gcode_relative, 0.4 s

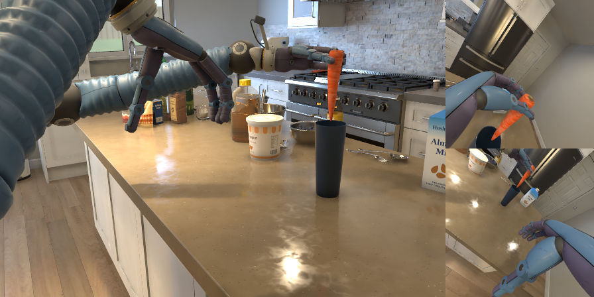R 650 -405 280, 0 0 -100, 100 0 0, 116, tips 15 -27 139, 23 111 142, 6 111 142, -11 111 137. L 1111 -244 338, 19 -98 -10, -98 -19 -2, 30, tips 14 -21 145, 23 -66 143, 6 -65 142, -11 -63 138. Camera 436 -966 403, 44 85 -28, 88 -47 -3

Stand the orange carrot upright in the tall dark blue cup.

T1 G91 G1 X0.3 Y0.2 Z-0.2
T2 G91 G1 X-4.0 Y-0.3 Z-55.4 A0.1 B-1.5 C0.0 S14.8
